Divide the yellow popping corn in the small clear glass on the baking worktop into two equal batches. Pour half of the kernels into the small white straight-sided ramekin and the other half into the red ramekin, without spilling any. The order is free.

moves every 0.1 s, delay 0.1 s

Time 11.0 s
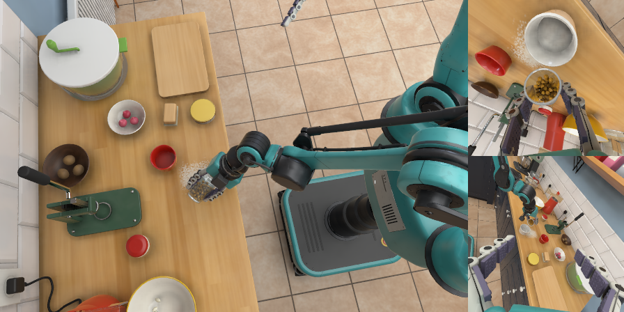C573 R516663389452543424414460532116e602586365 L477735297441577475575539446049e575615282

L504499503483500516500
L505497503484500515500
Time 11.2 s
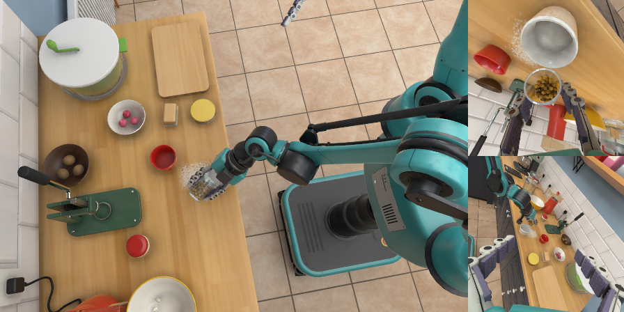C573 R516663389452543424414460532116e602586365 L477735298435569467571540442049e574618287

L505495503485500514500
L505494504485500511500
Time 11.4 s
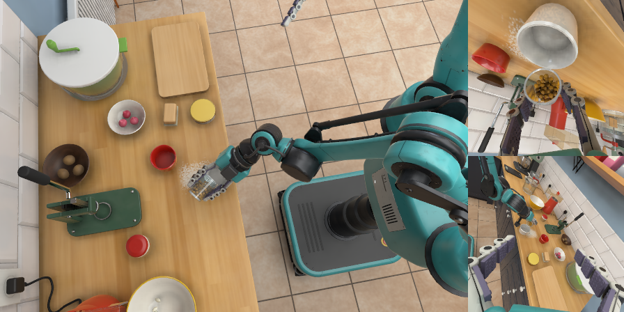C573 R516663389452543424414460532116e602586364 L478735298430560462568540438049e574622290

L504493503485499507500
L504494503485498501500
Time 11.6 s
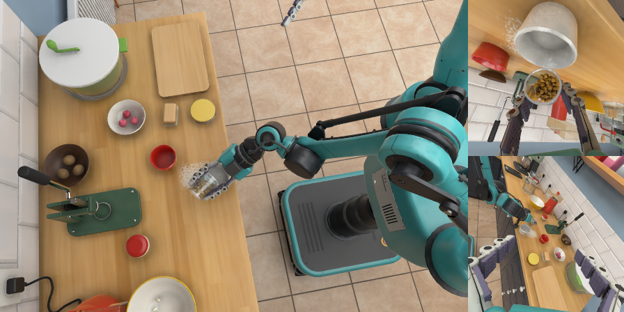C573 R516663389452543424414460532116e602586364 L478734299427554457566538435049e574625293

L503495501485497496500
L502496501484497490500
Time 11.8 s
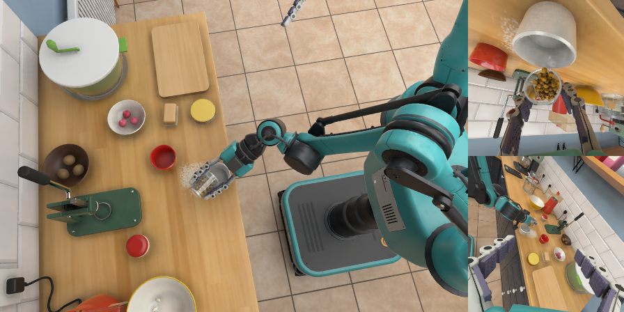C573 R516663389452543424414460532116e602586364 L479734300429551452567532433049e574626295

L501497500484496486500
L501498499485496483500
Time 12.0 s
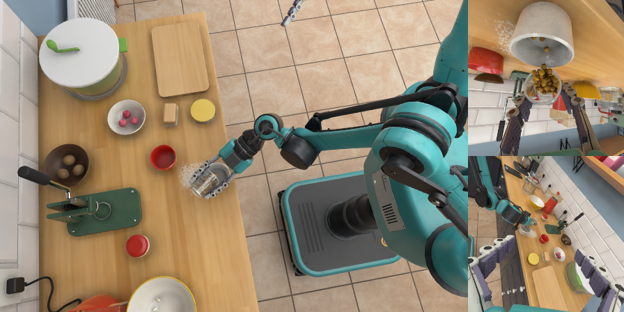C573 R516663389451543424414460532116e602586364 L479733300433551446571521432049e574628296

L501499498488497482500
L500500497494498481500
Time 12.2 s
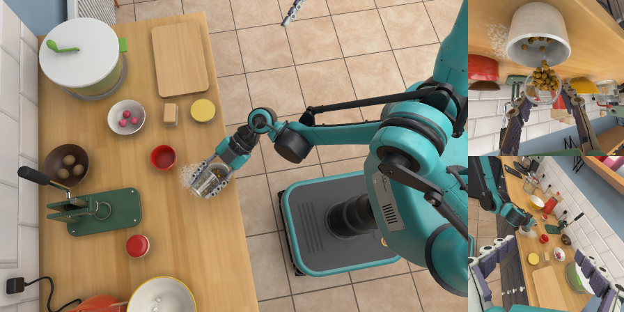C573 R516663389451543424414460532116e602586364 L479734300440553441574509433049e573629297

L499501497500499481500
L499500497502499486500
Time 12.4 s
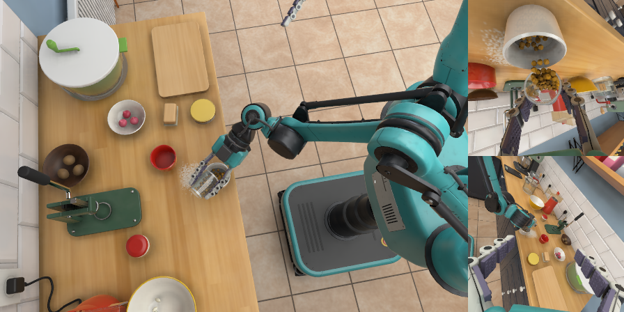C573 R516663389451543424414460532116e602586364 L478734299446559439575500433049e573629296

hold
hold
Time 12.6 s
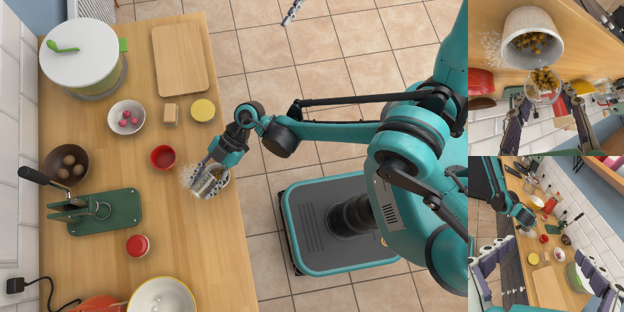C573 R516663389451543424414460532116e602586364 L478734299450563440575496434049e572629295

hold
hold
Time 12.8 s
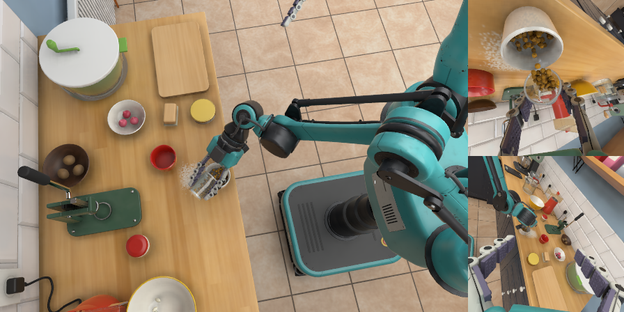C573 R516663389452543424414460532116e602586364 L478734299451563440575496434049e572629294

L501498499
hold
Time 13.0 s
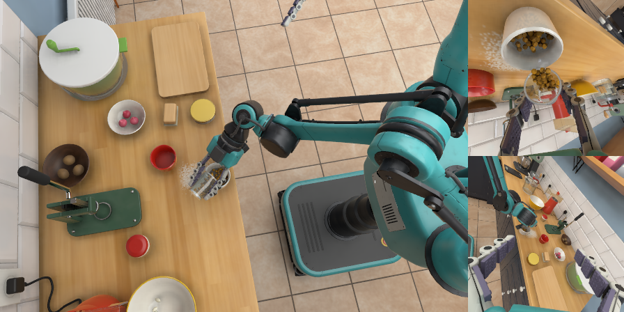C573 R516663389452543424414460532116e602586364 L478734299451563440575496434049e572629294

hold
L501499499
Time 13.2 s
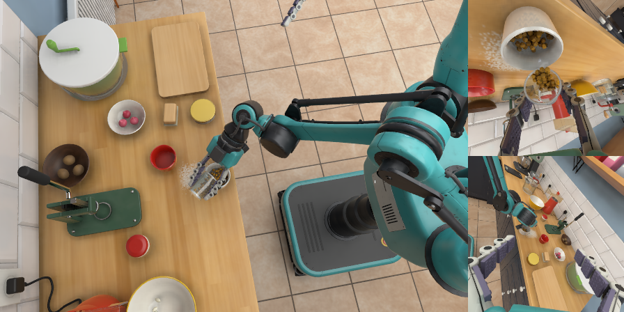C573 R516663389452543424414460532116e602586364 L478734299451563440575496434049e572629294

hold
hold
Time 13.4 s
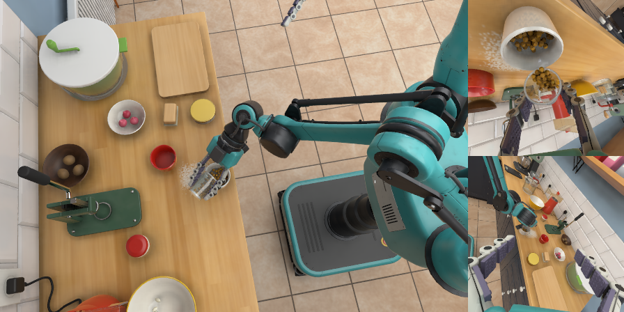C573 R516663389452543424414460532116e602586364 L478735299451563440575496434049e572629294

hold
hold
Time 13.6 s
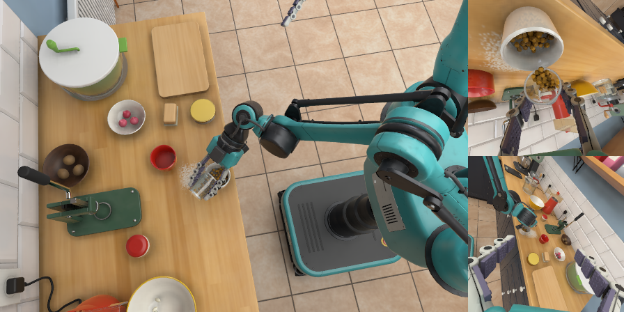C573 R516663389452543424414460532116e602586364 L478735299451563440575496434049e572629294

hold
hold
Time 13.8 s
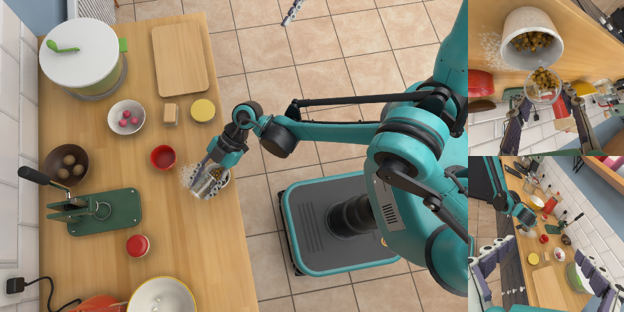C573 R516663389452543424414460532116e602586364 L478735299451563440575496434049e572629294

hold
hold
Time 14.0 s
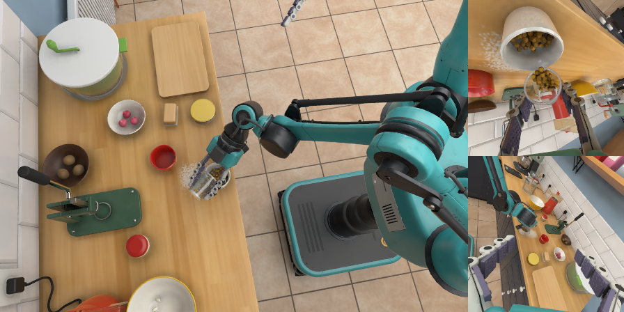C573 R516663389452543424414460532116e602586364 L478735299451563440575496434049e572629294

hold
L500500498505500496500
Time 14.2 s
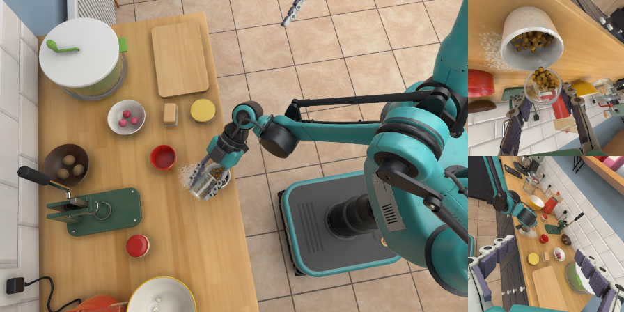C573 R516663389452543424414460532116e602586364 L478735299451563440575496434049e572629294

L499502497510500491500
L498503495515500487500
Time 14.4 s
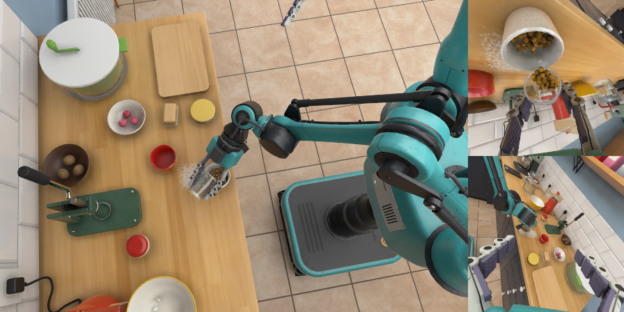C573 R516663389452543424414460532116e602586364 L478735299453567443575496434049e572628293

L498503495517500484500
L498503495518500483500
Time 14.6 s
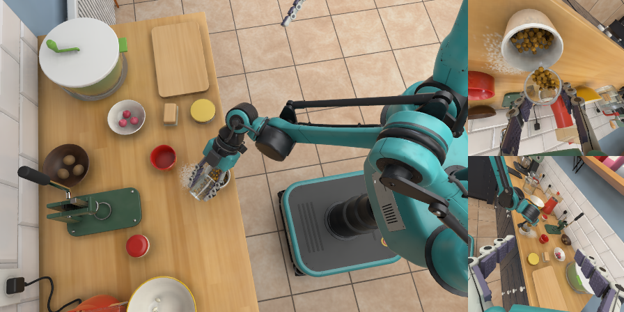C573 R516663389452543424414460532116e602586364 L477736298459575449574496433049e571625290

L499502496519500483500
L499499496520500483500
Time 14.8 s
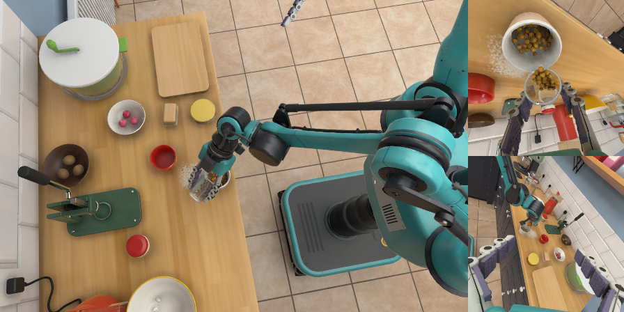C573 R516663389452543424414460532116e602586364 L477737297467584457574495433049e570624286

L498494498520500483500
L491487501521501485500
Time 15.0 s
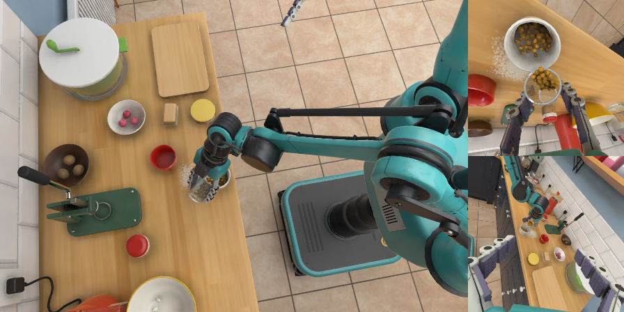C573 R516663389451543424414460532116e602586365 L476737297475591466574496433049e569622282

L481482506521501488500
L465480513520501496500
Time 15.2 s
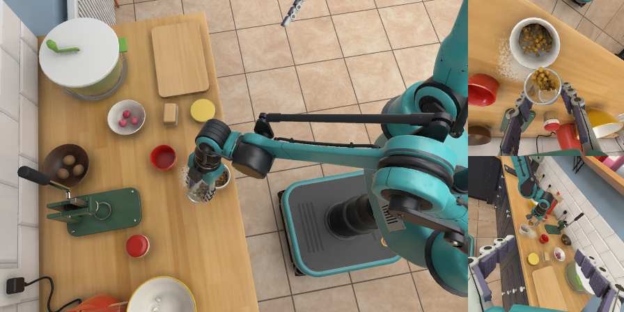C573 R516663389451543424414460532116e602586365 L474735298482596477573498432049e568622278

L451481520518501504500
L440485525516501512500
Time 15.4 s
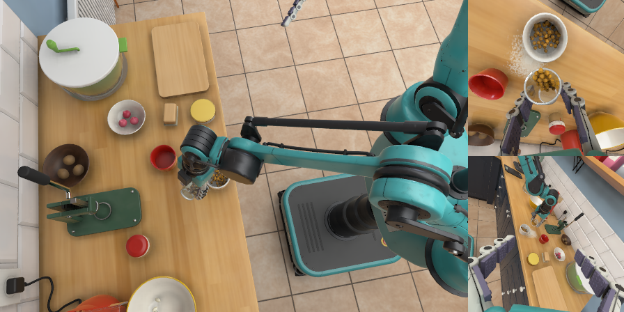C573 R516663389451543424414460532116e602586365 L467732300482598487573504432049e566623276

L435489528514501516500
R502498499 L434493529513501520500
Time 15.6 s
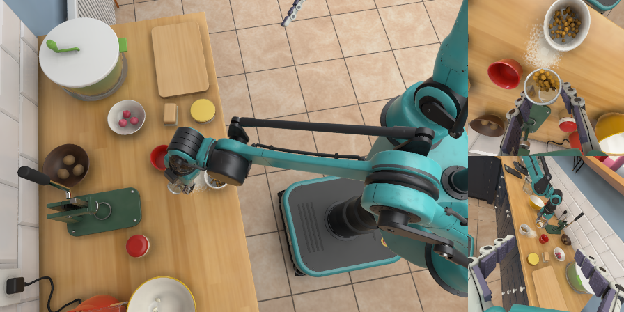C573 R516663389451543424414460532116e602586365 L457731305475597495572515432049e564627276

L435497529512501522500
L441502526509502524500
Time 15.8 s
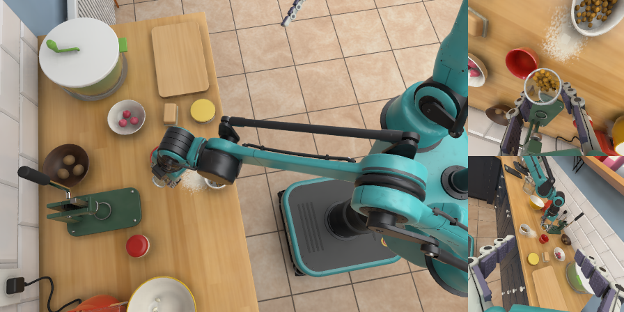C573 R516663389451543424414460532116e602586364 L446731309465594501569526433049e562632276

L450505523506502524500
L465507517502502522500
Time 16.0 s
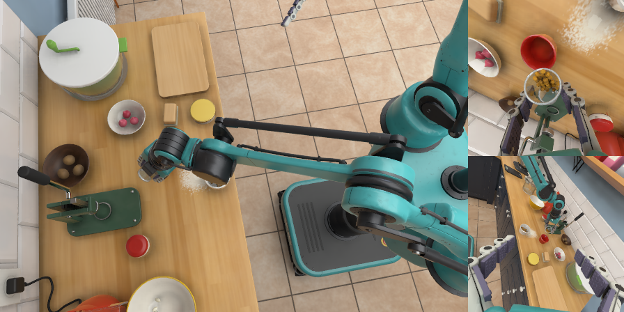C573 R516663389451543424414460532116e602586364 L437732313454589505565537434049e560636277

L480506511500502519500
L491504506499501513500
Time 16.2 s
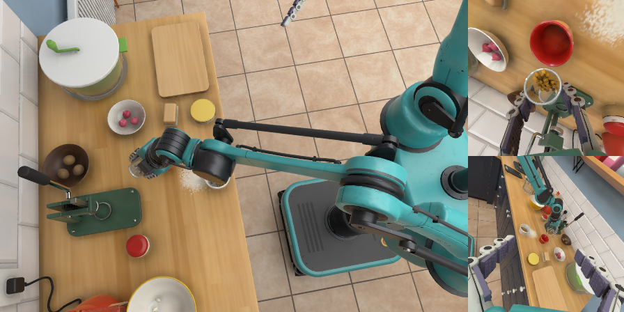C573 R516663389452543424414460532116e602586364 L432733315445583505560544433049e559639278

L498501503499501508500
hold
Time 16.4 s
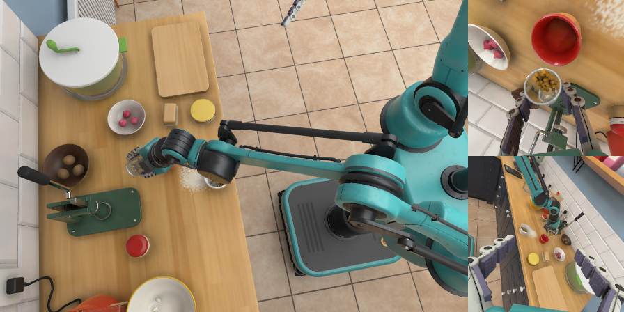C573 R517663389452543424414460532116e602586364 L432734315440580505557547433049e559639279

hold
hold
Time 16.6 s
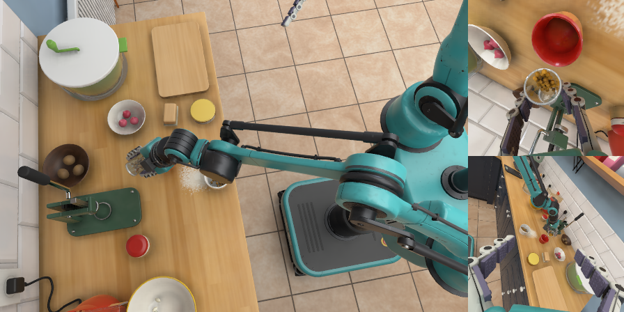C573 R517663389452543424414460532116e602586364 L432734316439579505556547432049e560639279

hold
hold
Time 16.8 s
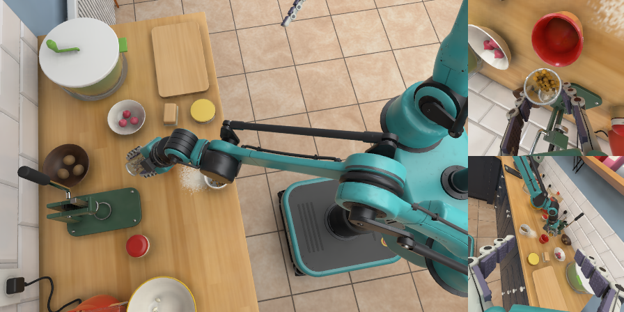C573 R516663389452543424414460532116e602586364 L432734316439579505556547432049e560639279

hold
hold
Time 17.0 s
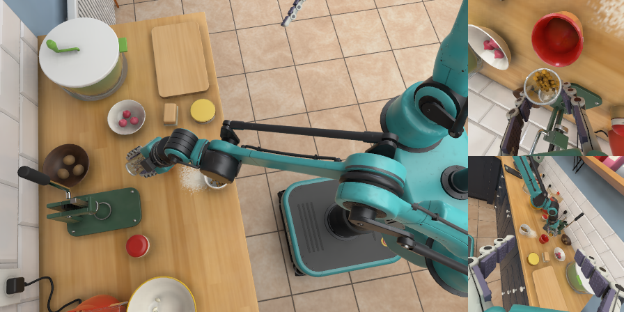C573 R517663389452543424414460532116e602586364 L432734316439579505556547432049e560639279

hold
hold
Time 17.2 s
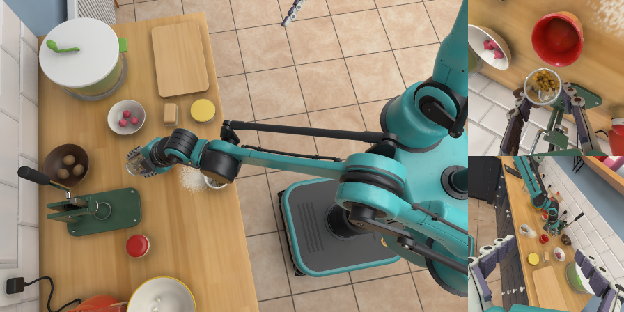C573 R516663389452543424414460532116e602586364 L432734316439579505556547432049e560639279

hold
L502497500496500507500
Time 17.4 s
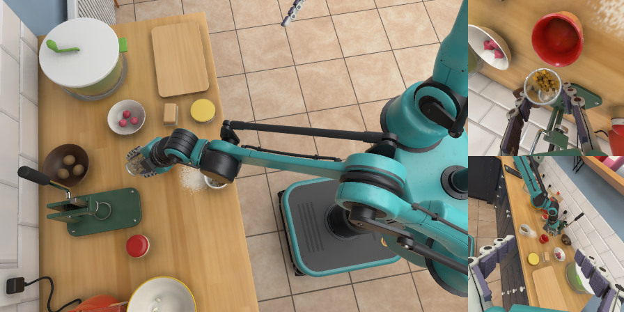C573 R516663389452543424414460532116e602586364 L432734316439579505556547432049e560639279

L503498500493500514500
L505498501490500519500
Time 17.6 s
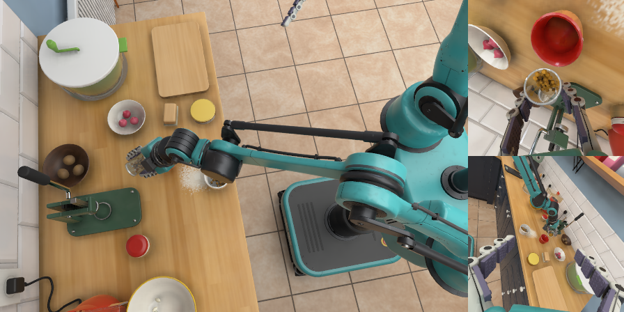C573 R516663389452543424414460532116e602586364 L432734316435576503553548431049e560638280

L506498501489499521500
L507498502488500521500
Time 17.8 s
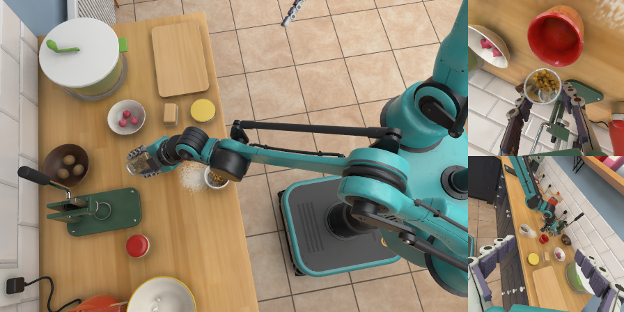C573 R517663389452543424414460532116e602586364 L432734316427568498548550428049e561638282

L507498502489500521500
L507496503490500519500
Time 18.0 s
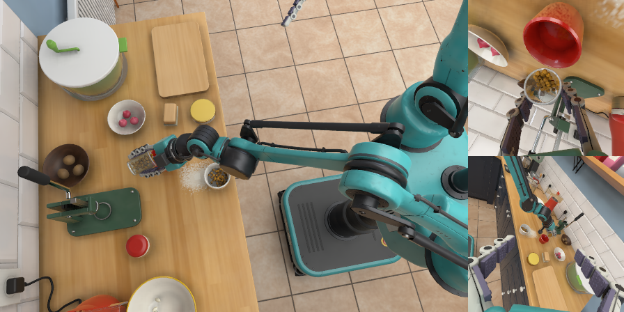C573 R517663389452543424414460532116e602586364 L433734316420559494542550424049e562639285

L506494502492500517500
L505494502493500514500
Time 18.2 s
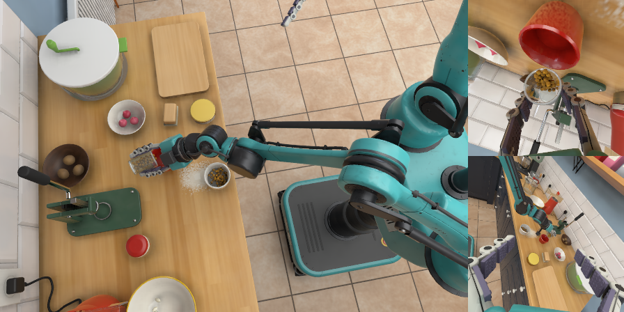C573 R516663389452543424414460532116e602586364 L434734317414551491538550422049e562641287

L505494502493500513500
L505494501494500511500
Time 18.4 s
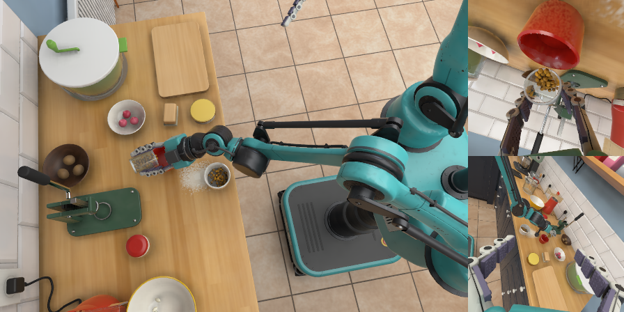C573 R517663389452543424414460532116e602586364 L434733317411544489534549420049e562642288

L505495501495500510500
L504495501495500509500
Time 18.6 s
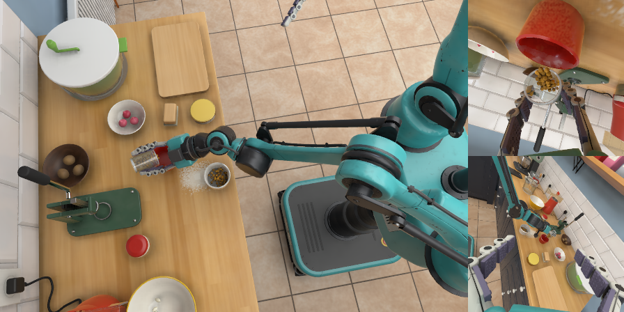C573 R516663389452543424414460532116e602586364 L435733317409539488531548418049e562644289

L504495501496500509500
L504496501496499509500
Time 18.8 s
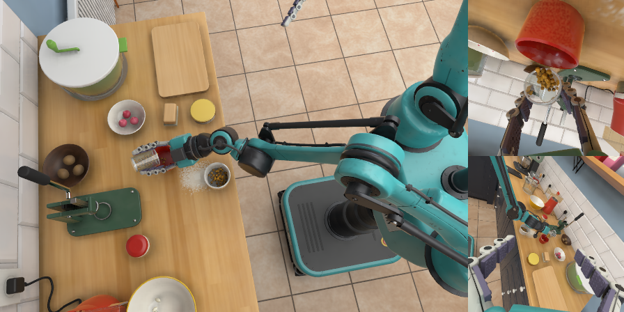C573 R517663389452543424414460532116e602586364 L435732318407534487529548417049e562645290

L504496501496499509500
L504496501495500508500
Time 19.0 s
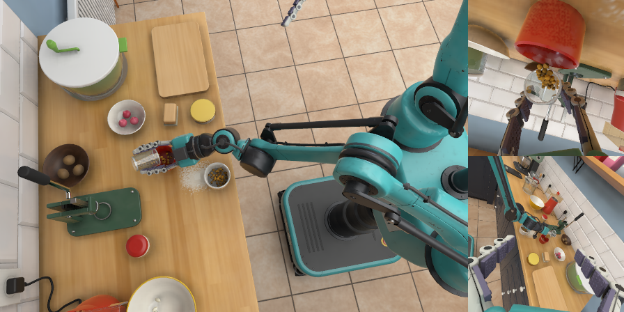C573 R517663389452543424414460532116e602586364 L436732318405529486527547416049e562647291

L505496501495500508500
L504496501496500508500
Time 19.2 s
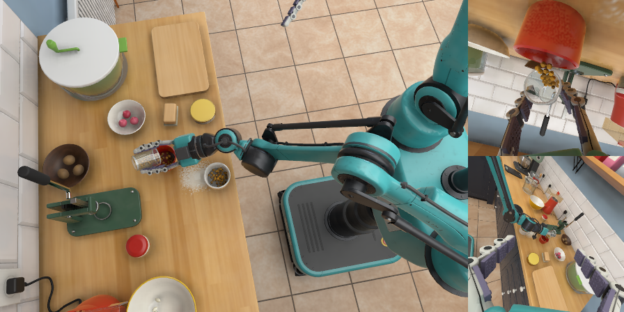C573 R516663389452543424414460532116e602586364 L436732318404525485525546415049e562649292

L504496501497500507500
L503496500498500506500
